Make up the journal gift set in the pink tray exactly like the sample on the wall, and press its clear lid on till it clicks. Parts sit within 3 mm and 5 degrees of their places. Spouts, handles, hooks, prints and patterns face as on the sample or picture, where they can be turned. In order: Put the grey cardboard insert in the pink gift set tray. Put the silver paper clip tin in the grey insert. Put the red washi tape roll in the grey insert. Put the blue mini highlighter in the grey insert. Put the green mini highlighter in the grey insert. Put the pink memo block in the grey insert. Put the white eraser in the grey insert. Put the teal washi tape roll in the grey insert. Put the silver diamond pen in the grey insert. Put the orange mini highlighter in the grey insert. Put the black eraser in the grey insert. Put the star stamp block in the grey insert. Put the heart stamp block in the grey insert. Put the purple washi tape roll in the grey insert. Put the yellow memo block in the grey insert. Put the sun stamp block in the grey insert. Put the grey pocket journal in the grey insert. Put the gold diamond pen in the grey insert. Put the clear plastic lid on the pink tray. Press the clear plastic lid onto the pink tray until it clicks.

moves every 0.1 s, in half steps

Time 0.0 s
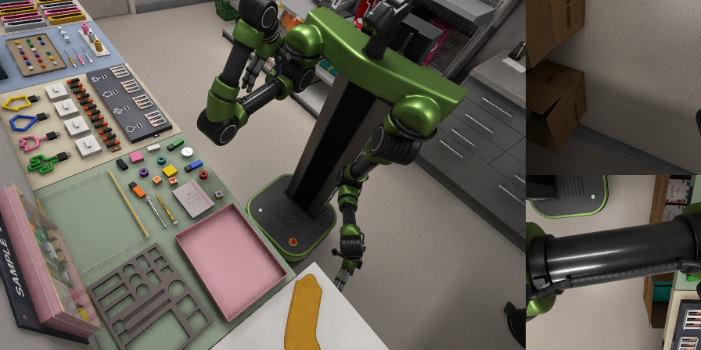C554 R522637444500600500429500430126t500425646i512574647m488574647e490661411 L632784328500588452571533562126t500575645i512426647m488426647e637739428

R502500502
R502498502 L500498502
R502492502e500494500 L502492502e500492500
R502482502e500484500 L502482502e500484500
R502472502e500474500 L502472500e500472500
R502464502e500466500 L500464500e500464498
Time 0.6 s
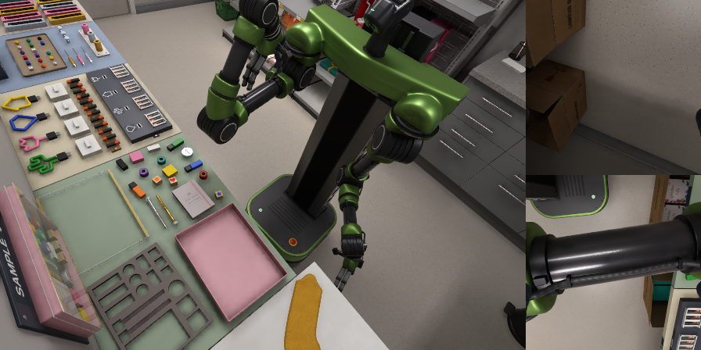C554 R522634444500600500429500430126t500425646i512574647m488574647e490659411 L632781328501588452571533562126t500575645i512426647m488426647e637736428

R502454502e500456500 L500454500e500454498
R500446502e500448500 L500446502e500448500
R500438502e498438500 L502436502e500444498
R502432502e498434500 L502432502e500444498
R502434502e500434500 L502434500e500444498
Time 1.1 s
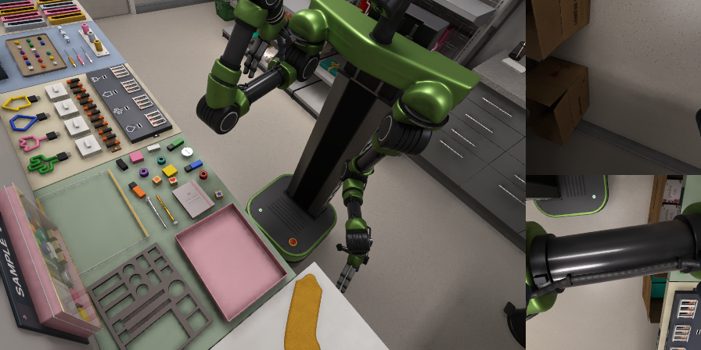C554 R522622444500600500429500430126t500425646i512574647m488574647e490648411 L632770328501588452571533562126t500575645i512426647m488426647e637726428

R502438502e500440500 L500438500e500444498
R502440502e500442500 L500440500e500444498
R502444502e500446500 L500444502e500444500
R502444502e500446500 L500444502e500444500
R502444502e500446500 L502444502e500444500
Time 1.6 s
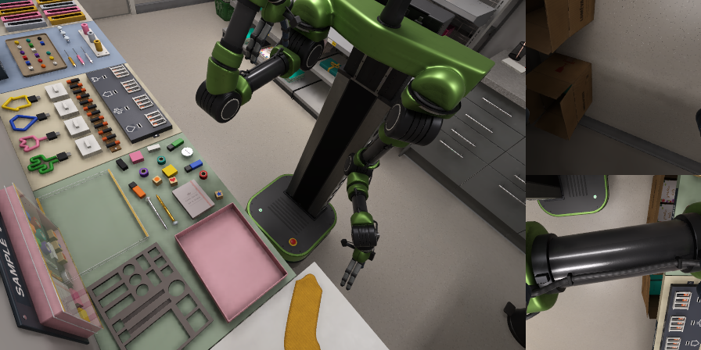C554 R522610444500600500429500430126t500425646i512574647m488574647e490636411 L632758328501588452571533562126t500575645i512426647m488426647e637715428

R502444502e500448500 L502444500e500444500
R502444502e500446500 L502442500e500444498
R502444502e500448500 L500444500e500444498
R500442502e500444500 L500442502e500444498
R500444502e500446500 L500444502e500444500
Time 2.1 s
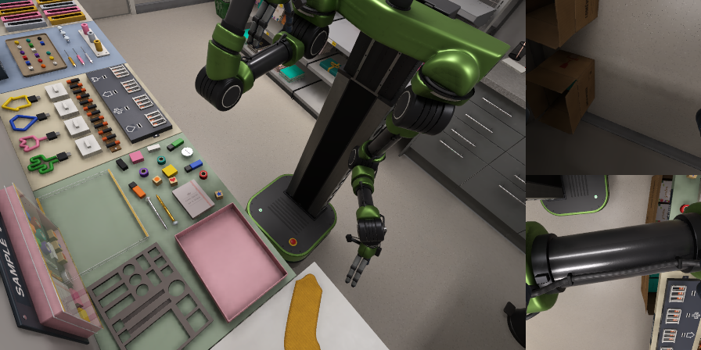C554 R522598444500600500429500430126t500425646i512574647m488574647e490624410 L632746328501588452571533562126t500575645i512426647m488426647e637703428

R502442502e500444500 L502442502e500444500
R502444502e500446500 L502444502e500444500
R502444502e500446500 L502444500e500444500
R502444502e500446500 L500444500e500444498
R502442502e500444500 L500440500e500444498
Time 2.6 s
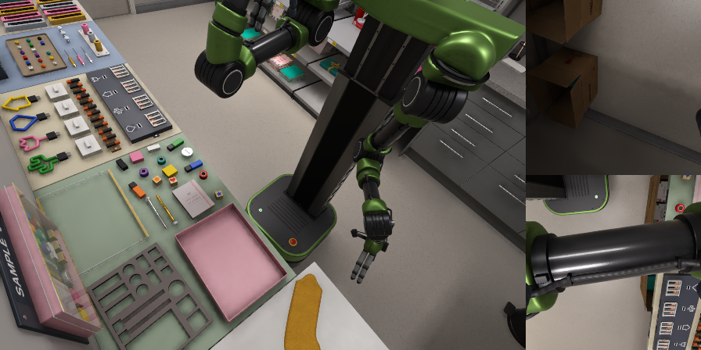C554 R522587444500600500429500430126t500425646i512574647m488574647e490613411 L632735328501588452571533562126t500575645i512426647m488426647e637692428

R502444502e500446500 L500442502e500444498
R502442502e500444500 L502442502e500444500
R502442502e500444500 L502444502e500444500
R502442502e500444500 L502444502e500444500
R502444502e500446500 L502444502e500444498
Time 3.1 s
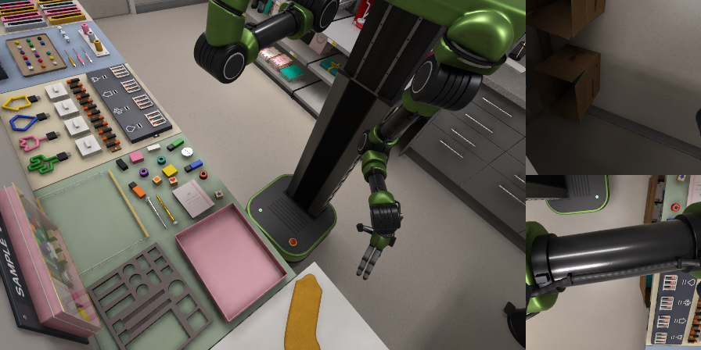C554 R522575444500600500429500430126t500425646i512574647m488574647e490601410 L632723328501588452571533562126t500575645i512426647m488426647e637680428

R502446502e500448500 L500446502e500444498
R502446502e500448502 L500444500e500444498
R502442504e500444500 L500442500e500444498
R502444504e500446502 L502442500e500444498
R502442502e500444500 L502442502e500444500
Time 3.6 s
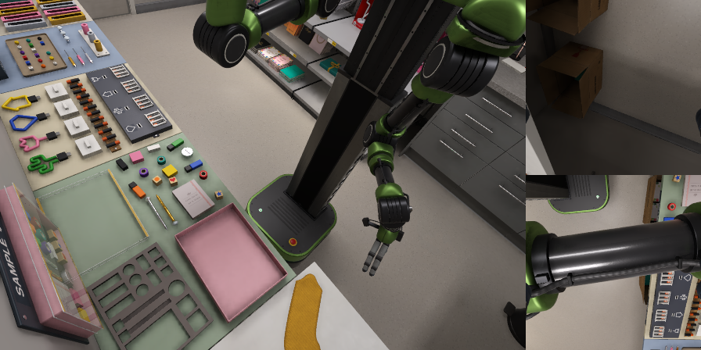C554 R522564444500600500429500430126t500425646i512574647m488574647e490590411 L632712328501588452571533562126t500575645i512426647m488426647e637669428

R502444502e500446500 L502442502e500444500
R502446502e500448500 L502446502e500444500
R502452502e500454502 L502452502e500444500
R502460502e500462502 L502460502e500448500
R502470502 L500470502e500460500
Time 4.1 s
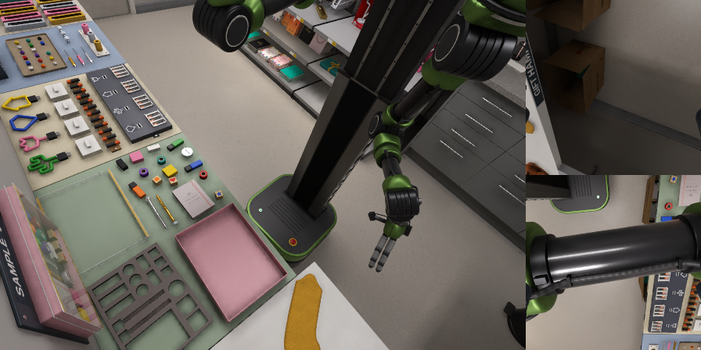C554 R522554444500600500429500430126t500425646i512574647m488574647e490580411 L632702328501588452571533562126t500575645i512426647m488426647e637658428

R502480502 L500480502e500476498
hold
hold
hold
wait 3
R504498502502500496500
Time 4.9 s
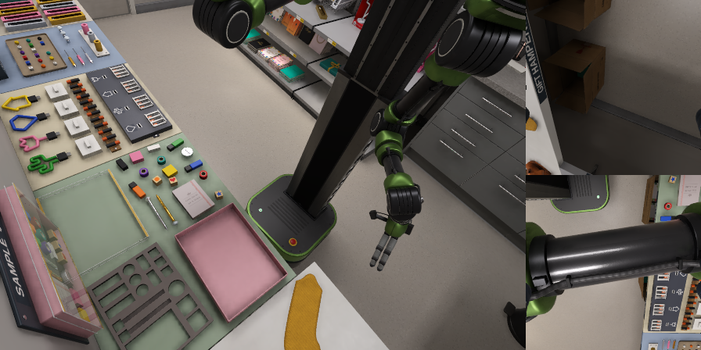C554 R522553444500600500429500430126t500425646i512574647m488574647e490578411 L632700328501588452571533562126t500575645i512426647m488426647e637655428

R508500502504500492500
R510500501509500488500
R514502499511500485500
R516500497515500479500
R520500495517500475500
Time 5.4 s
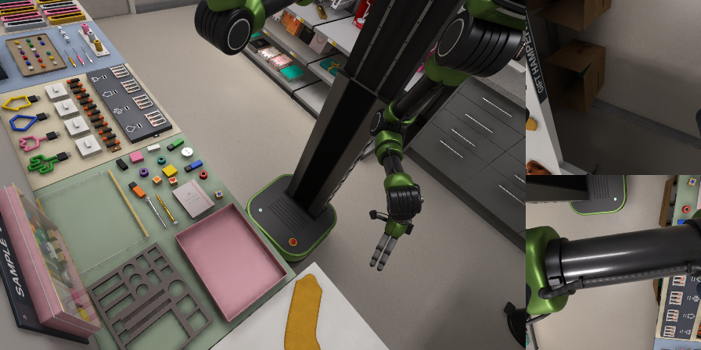C554 R525553444510599507430512430126t500425646i512574647m488574647e491582411 L632700328501588452571533562126t500575645i512426647m488426647e637655428

R522498493520500471500
R525498491522500467500
R527496489526500463500
R529494486528500458500
R529490482531502456500
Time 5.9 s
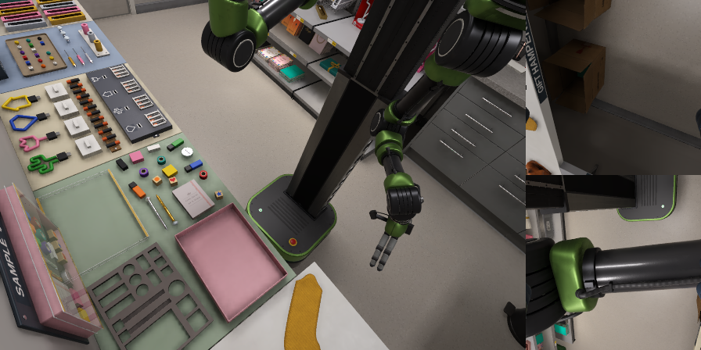C554 R530552441534591523436541435126t500425646i512574647m488574647e494593411 L632700328501588452571533562126t500575645i512426647m488426647e637655428

R527488477535504452500
R525486477537504448500
R521484477539506446500
R515480481541506444500
R509478486543506440500
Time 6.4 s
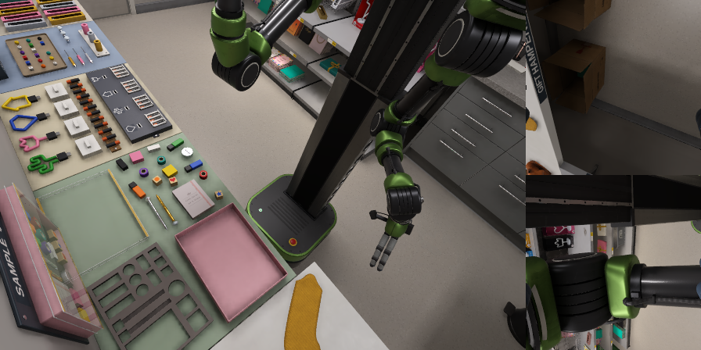C554 R535548437565563543457576452126t500425646i512574647m488574647e500609416 L632700328501588452571533562126t500575645i512426647m488426647e637655428

R500474492545504438500
R490472497546504434500
R480468497548506433500
R468468492550508431500
R455470485552510427500
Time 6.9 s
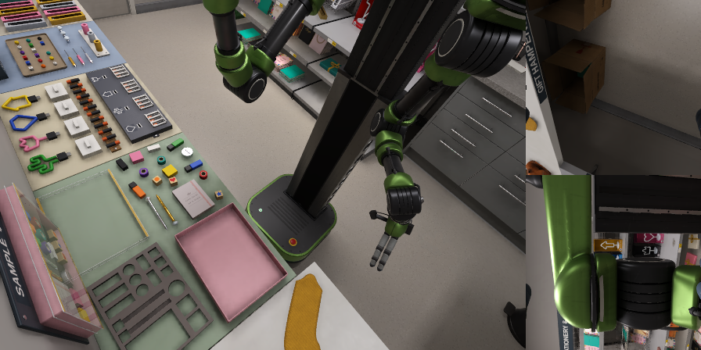C554 R532541436585511552498598483126t500425646i512574647m488574647e507629428 L632700328500588452571533562126t500575645i512426647m488426647e637655428

R443474477552510425500
R430482468554512423500
R418492459556512421500
R404508453559514419500
R395526448561516419500
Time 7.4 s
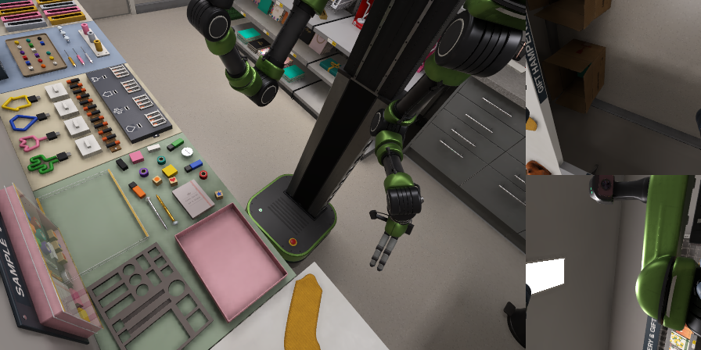C554 R516537428576446536551584517126t500425646i512574647m488574647e520647447 L632700328501588452571533562126t500575645i512426647m488426647e637655428

R387548444563516417500
R381570443565518417500
R379596443567518416500
R379622447567516416500
R384650453569516414500
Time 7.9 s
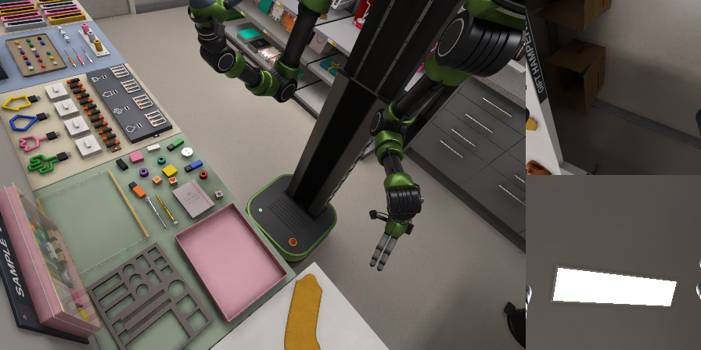C554 R493550416538407499587535534126t500425646i512574647m488574647e541658469 L632700328501588452571533562126t500575645i512426647m488426647e637655428

R396678462569514414500
R411702473571512414500
R429728486573510412500
R444772491579508408500
R460834494588508399500
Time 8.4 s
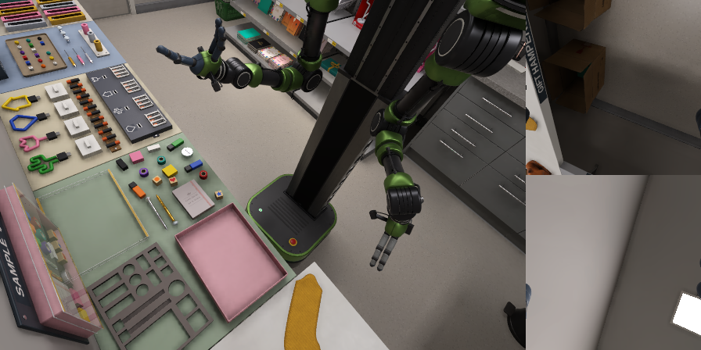C554 R471599409471420447586454522126t500425646i512574647m488574647e568657489 L632700328501588452571533562126t500575645i512426647m488426647e637655428

R480890503592506391500
R491904522581510380500
R492850544549520377500
R481754551510534384500
R467658548478546399500
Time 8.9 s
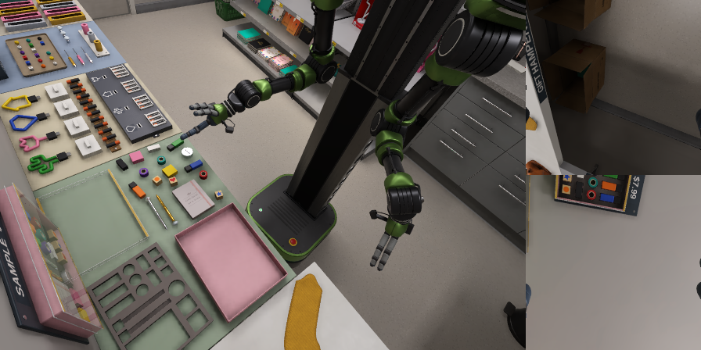C554 R466669414426488434523403492126t500425646i512574647m488574647e582652499 L632700328500588452571533562126t500575645i512426647m488426647e637655428

R460594540459554412500
R458564536452560419500
R462554538450564423500
R465552544450566427500
R469548550452570429500
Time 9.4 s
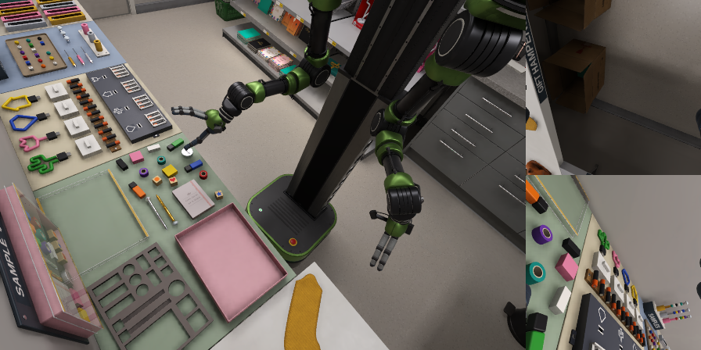C554 R458684423407519469472408527126t500425646i512574647m488574647e576655495 L632700328500588452571533562126t500575645i512426647m488426647e637655428

R475546555452572431500
R479542557452574433500
R487538557452574435500
R493532556453574437500
R501528550455572439500
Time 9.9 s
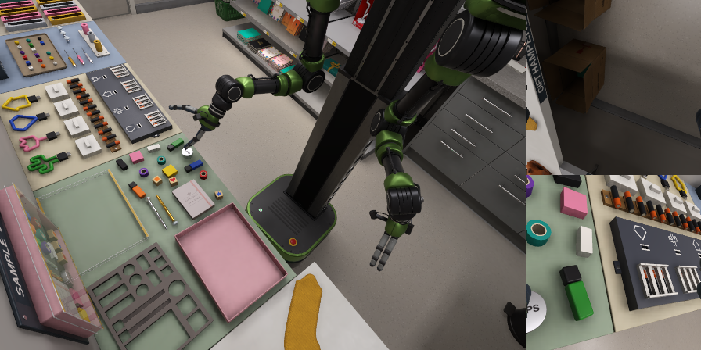C554 R455693435417556503463442572126t500425646i512574647m488574647e570657488 L632700328501588452571533562126t500575645i512426647m488426647e637655428

R508522542459568442500
R514518535463564444500
R518512529465558446500
R521508523469554450500
R523502517471552452500
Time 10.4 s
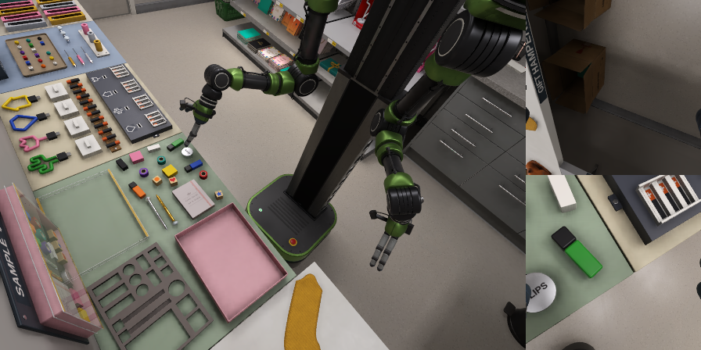C554 R458697442449585513484475596126t500425646i512574647m488574647e564658483 L632700328501588452571533562126t500575645i512426647m488426647e637655428

R525498513474548455500
R525494511476544459500
R524490509478538461500
R522488505480534465500
R520486503482530467500
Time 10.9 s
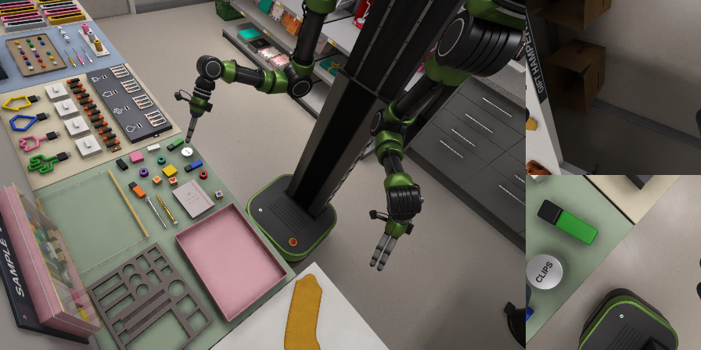C554 R463697443476597509506492599126t500425646i512574647m488574647e559659480 L632700328501588452571533562126t500575645i512426647m488426647e637655428

R520488503486528471500
R518486503487524475500
R516486503489520477500
R514488503491516481500
R512490501493512486500
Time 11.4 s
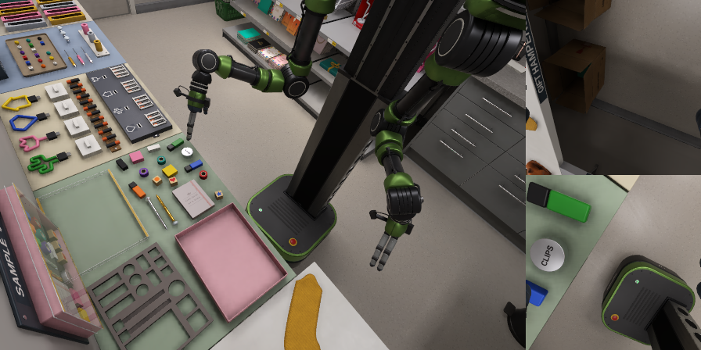C554 R467694443496600502523499597126t500425646i512574647m488574647e555659479 L632700328501588452571533562126t500575645i512426647m488426647e637655428

R508492500495510488500
R506492500
R504494502498504496500
hold
R502498502
hold
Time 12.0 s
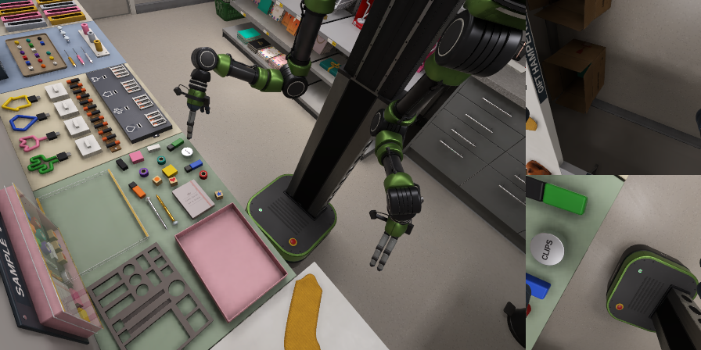C554 R468693443500600500526500596126t500425646i512574647m488574647e554659479 L632700328501588452571533562126t500575645i512426647m488426647e637655428

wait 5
B501499499
B507495496
B517488490
B529480482
B539473476
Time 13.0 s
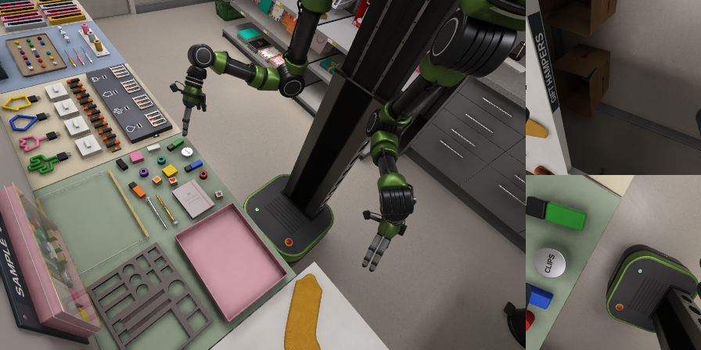C554 R464692445499600500528500596126t500425646i512574647m488574647e548659479 L625700327499588452572534560126t500575645i512426647m488426647e629655426

B546468471
R492504500 B550464469
B551463468
B550464469
B545468471
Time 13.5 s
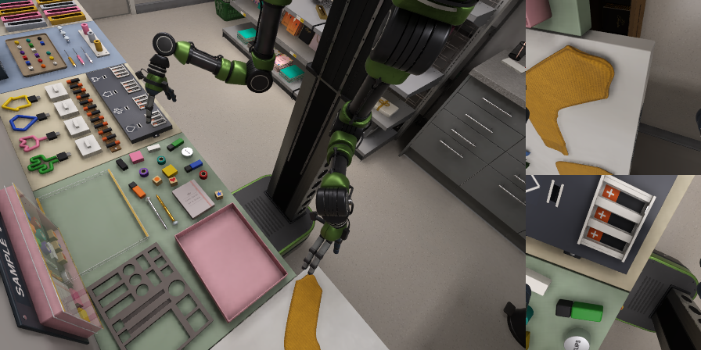C554 R428693458500600500540500592126t500425646i512574647m488574647e519659481 L574700321494588453579533551126t500575645i512426647m488426647e594655419

B538473475
B529480481
B519487488
hold
hold
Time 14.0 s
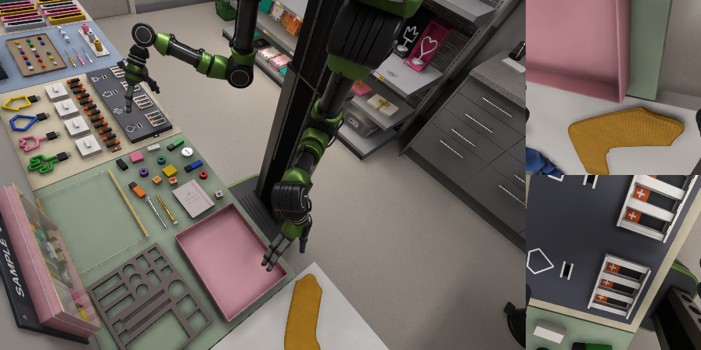C554 R412693466500600500545500589126t500425646i512574647m488574647e505659484 L550700321491588453582533546126t500575645i512426647m488426647e576655418

L508500498
hold
hold
hold
hold
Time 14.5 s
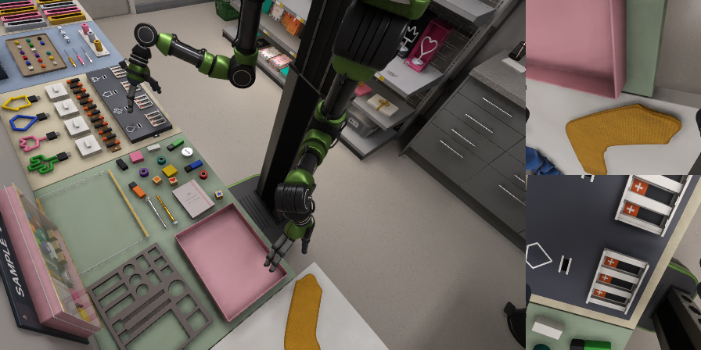C554 R414693466500600500545500589126t500425646i512574647m488574647e505659484 L552700321491588453582533546126t500575645i512426647m488426647e576655417

hold
hold
L502496500t500499500i500501500m500501500
L492484498494500502500t500491500i500509500m500509500
L474470491484498505500t500488500i500512500m500512500
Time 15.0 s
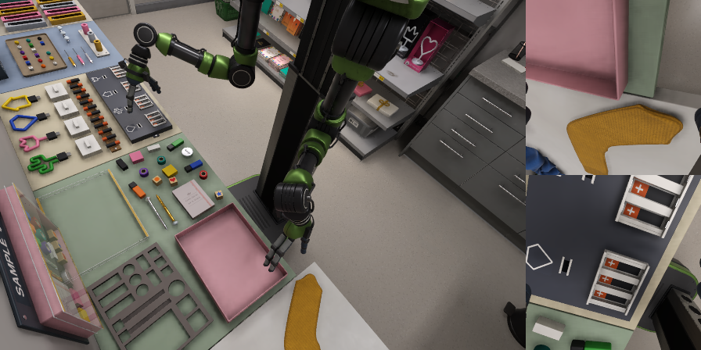C554 R414693466500600500545500589126t500425646i512574647m488574647e505659484 L551700321491587452582534546126t500572646i512429647m488429647e576655417

L448460469465486512500t500489500i500511500m500511500
L421460448453472523500t500489500i500511500m500511500
L399462442452454535500t500489500i500511500m500511500
L390464454463442548500t500489500i500511500m500511500
L393466478485430557500t500489500i500511500m500511500
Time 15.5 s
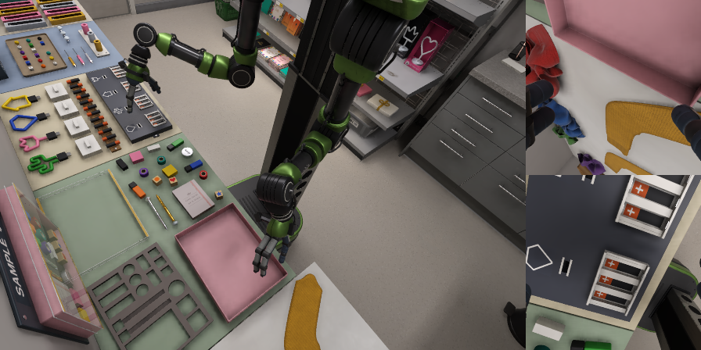C554 R414693466500600500545500589126t500425646i512574647m488574647e505659484 L535692312491570429564559550088t500554646i512448647m488448647e579656411

L400472498502426564500t500500499i500500499m500500499
L408484505520422567500t500492500i500506500m500506500
L410494501534422568500t500497500i500503500m500503500
L412504491542424566500t500495500i500505500m500505500
L411512481548424565500t500491499i500507500m500507500
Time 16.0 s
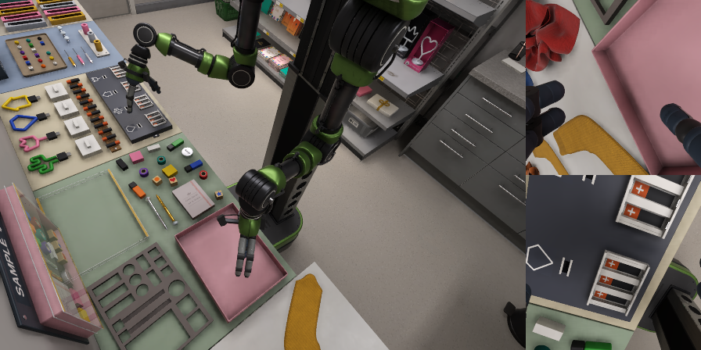C554 R414693466500600500545500589126t500425646i512574647m488574647e505659484 L515689311497576435499565576074t500546646i512455647m488455647e570659398

L411522475553424559500t500480497i500515499m500515499
L413526473555422551500t500501500i500501500m500501500
L415528473560422537500i500496500m500496500
L417526473563422526500
L421520474564424510500
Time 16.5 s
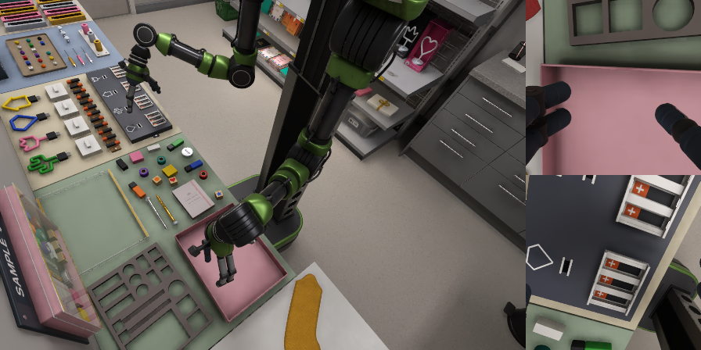C554 R414693466500600500545500589126t500425646i512574647m488574647e505659484 L497695307497594467440525576067t500543645i512459647m488459647e557658381

L421512474562424497500
L417506473550420495500
L409502473538414496500
L399508472520408505500
L391516472503406510500
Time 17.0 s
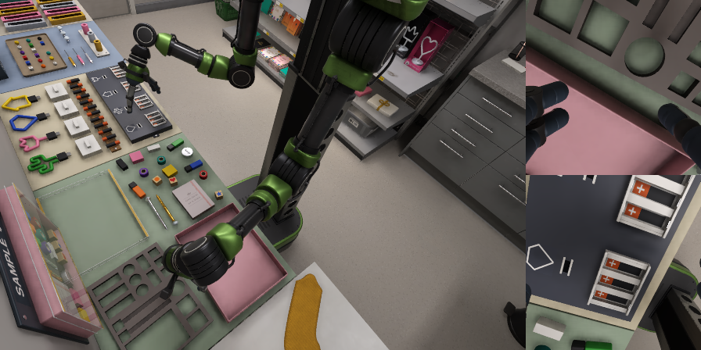C554 R414693466500600500545500589126t500425646i512574647m488574647e505659484 L479697302507600502407506535069t500544645i512458647m488458647e544652363

L399532476493416512500
L413542479491432512500
L439546485492456508500
L461540490494476506500
L480526495
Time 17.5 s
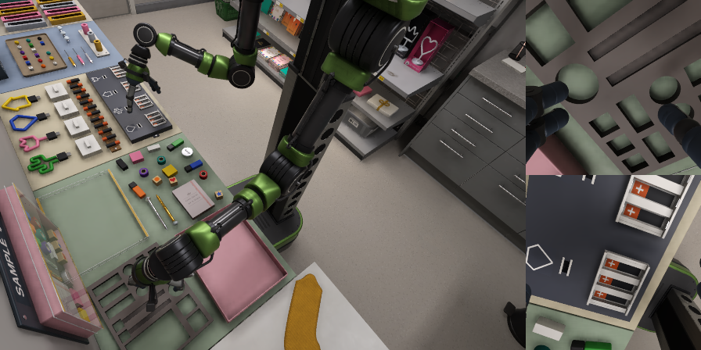C554 R414693466500600500545500589126t500425646i512574647m488574647e505659484 L462705298500600501400501491069t500544645i512458647m488458647e538650363

hold
hold
L502500502
hold
hold
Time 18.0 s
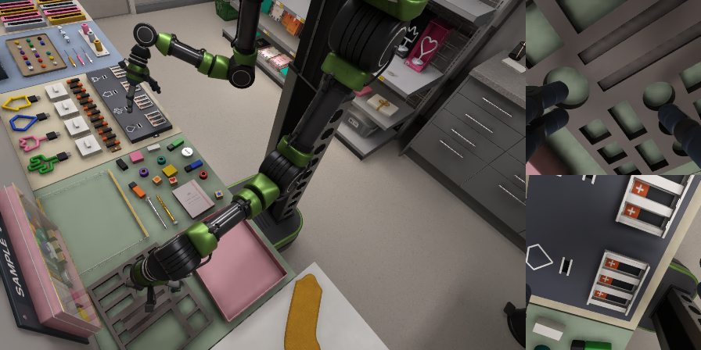C554 R414693466500600500545500589126t500425646i512574647m488574647e505659484 L461707298500600500400500490069t500544645i512458647m488458647e538650363

hold
hold
L504498502
hold
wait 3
L500514502
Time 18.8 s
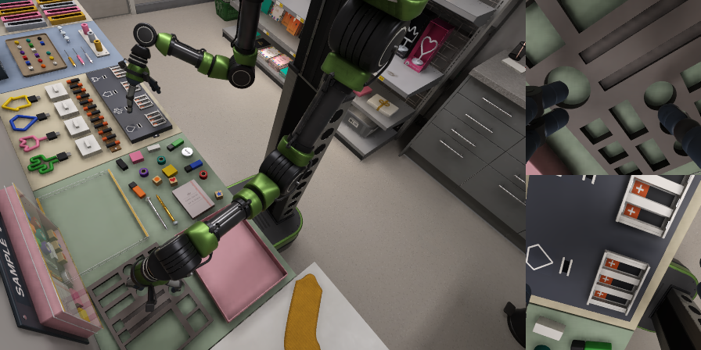C554 R414693466500600500545500589126t500425646i512574647m488574647e505659484 L461707298500600500400500490069t500544645i512458647m488458647e538650363

L500532504
L500544504
L500546504500498500500
L500540502
L500530502
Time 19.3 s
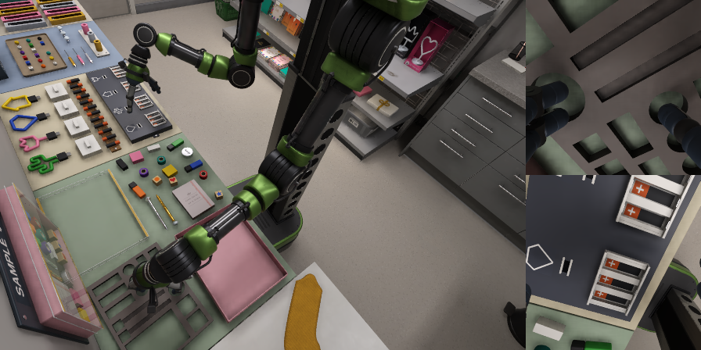C554 R414693466500600500545500589126t500425646i512574647m488574647e505659484 L461714299500600500401500490069t500544645i512458647m488458647e538650363

L502518502500500500500
L502508502
hold
hold
hold
L502502502
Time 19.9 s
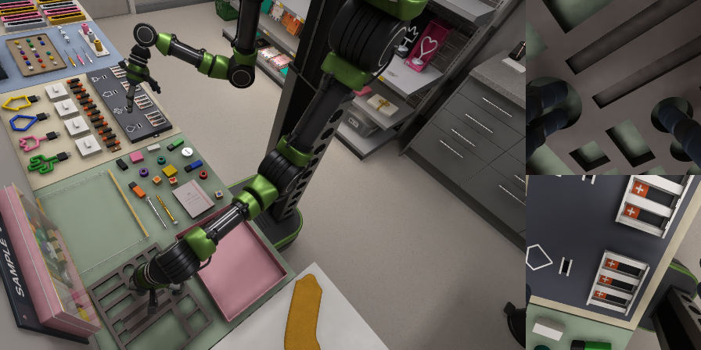C554 R414693466500600500545500589126t500425646i512574647m488574647e505659484 L460716299500600500401500489070t500544645i512457646m488457646e537650363

L502500502
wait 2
Lt500496500i500504500m500504500
Lt500495500i500505500m500505500
Lt500495500m500505500
Lt500495500i500505500m500505500
Lt500495500i500505500m500505500
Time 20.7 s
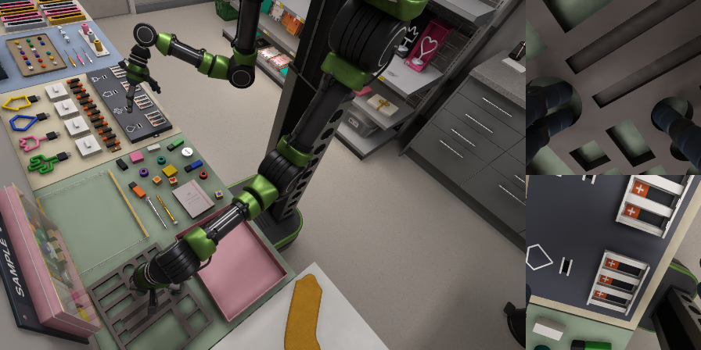C554 R414693466500600500545500589126t500425646i512574647m488574647e505659484 L460716299500600500401500489060t500539645i512461646m488461646e537650363

Lt500495500i500505500m500505500
Lt500499500i500505500m500505500
Lt500501500i500505500m500500501
Lt500497500i500502500m500502500
Lt500491499i500503500m500504500
Lt500487498i500506499m500507499
Li500507499m500508499
Lt500488498i500509499m500510499
hold
L502498500
L502496500i500510499
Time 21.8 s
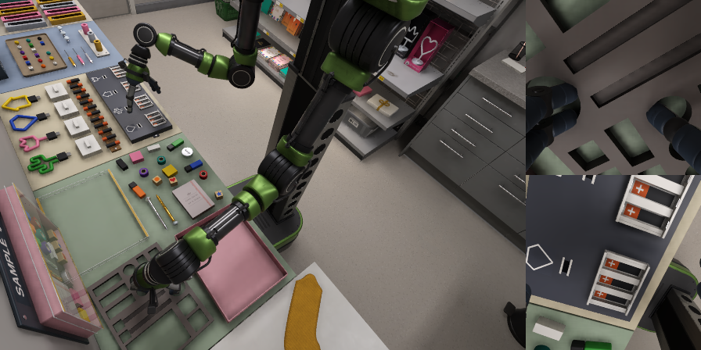C554 R414693466500600500545500589126t500425646i512574647m488574647e505659484 L460716299500600500401500490053t500535645i512465647m488464647e537650363

L502490500
L502472502
L506452502
L516432509
L531424520500502500500
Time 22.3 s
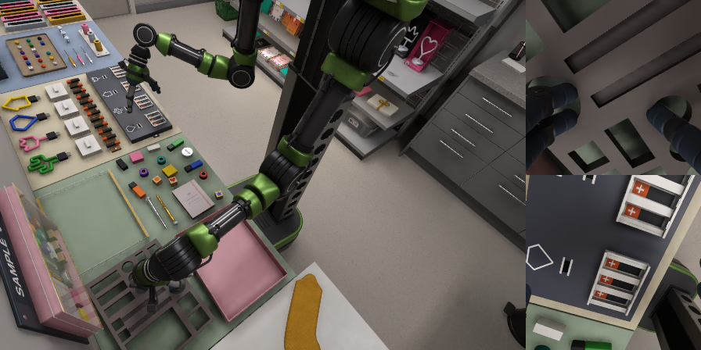C554 R414693466500600500545500589126t500425646i512574647m488574647e505659484 L461710299500600500401500490052t500535645i512465647m488465647e538651364

L556442539
L579466554500504500500
L597488565500504500500
L602496570498506500500
L602498572498506500500
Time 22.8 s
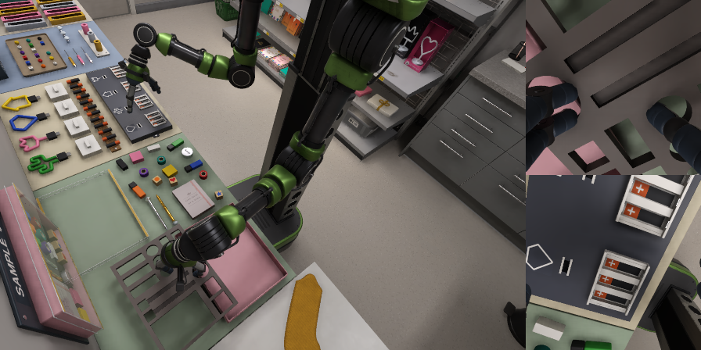C554 R414693466500600500545500589126t500425646i512574647m488574647e505659484 L478703310500600499400500493052t500535645i512465647m488465647e551656375

L604500570498506500500
L602500570500506500500
L604500570500506500500
L602498572500506500500
L602500570
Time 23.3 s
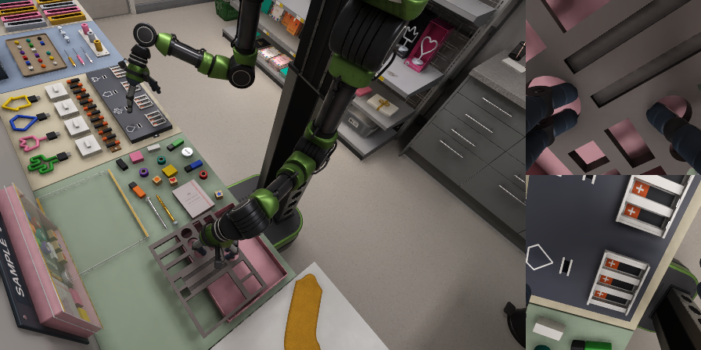C554 R414693466500600500545500589126t500425646i512574647m488574647e505659484 L499703324499600498400499497052t500535645i512465647m488465647e566659393

L595500565498504500500
L583502557
L564504544500502500500
L544504531
L527504518
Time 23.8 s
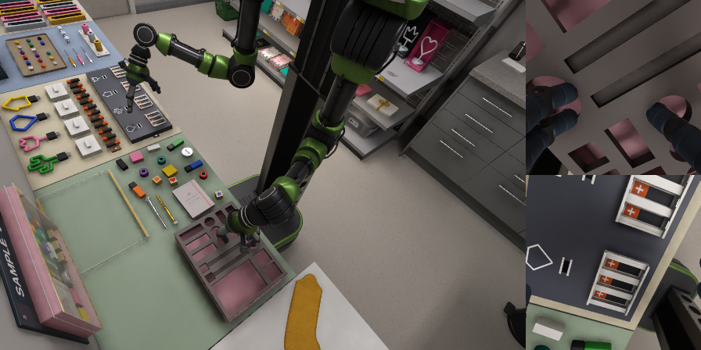C554 R414693466500600500545500589126t500425646i512574647m488574647e505659484 L513704333499600498400499498052t500535645i512465647m488465647e575657408

hold
hold
hold
hold
L498508502498500498500
L496518504
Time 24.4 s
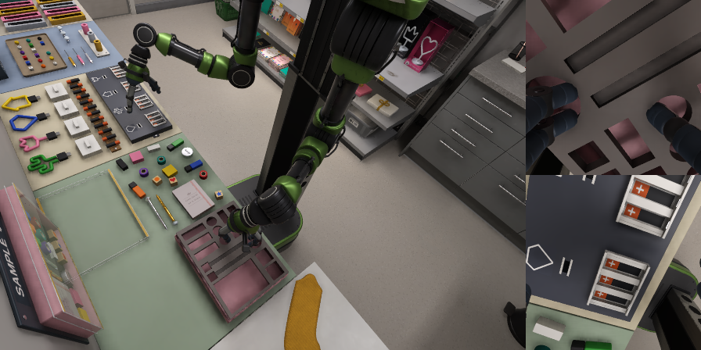C554 R414693466500600500545500589126t500425646i512574647m488574647e505659484 L514705334500600498400500498052t500535645i512465647m488465647e575657410

L496530504498500496500
L500536502498500498500
L502540502
L502540502
L502534502
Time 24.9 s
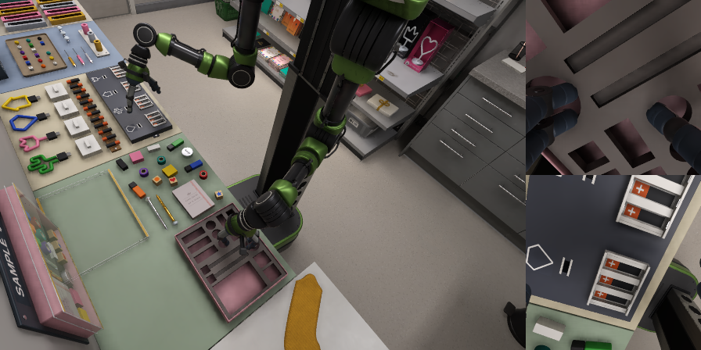C554 R414693466500600500545500589126t500425646i512574647m488574647e505659484 L514712334501600497400501498052t500535645i512465647m488465647e576657410

L502526500
L502516500
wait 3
Lt500495499i500505499m500505499
Lt500499500i500501500m500500501
Lt500501500i500498500m500498500
Lt500502500i500497500m500497500
Lt500503500i500496500m500495500
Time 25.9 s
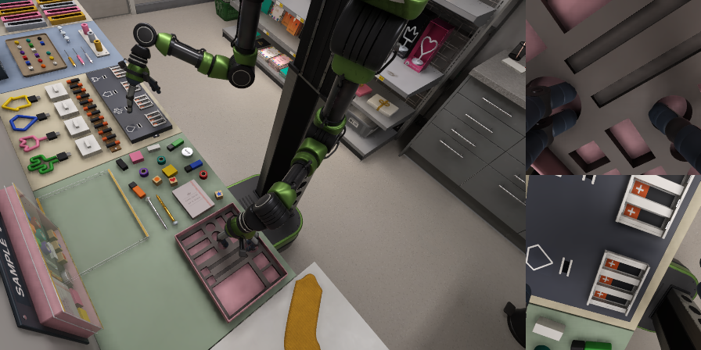C554 R414693466500600500545500589126t500425646i512574647m488574647e505659484 L514715334501600497400501498057t500537645i512463647m488463647e576657410

Lt500506500i500495500m500494500
Lt500506500i500497500m500494500
Lt500506500m500495500
Lm500496500
hold
L502490502
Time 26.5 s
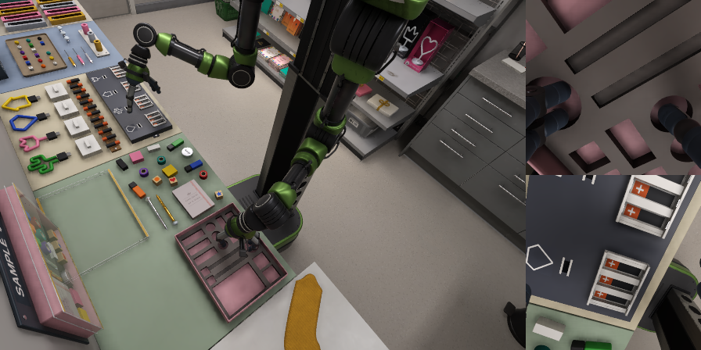C554 R414693466500600500545500589126t500425646i512574647m488574647e505659484 L514715334501600497400501498069t500544645i512459647m488457646e576657410

L502470502
L495444510500502500500t500496500i500503500m500504500
L483420525500506500500t500491499i500506499m500508499
L463422554500510500500t500498500i500501500m500502500
L441446589502514500500i500497500
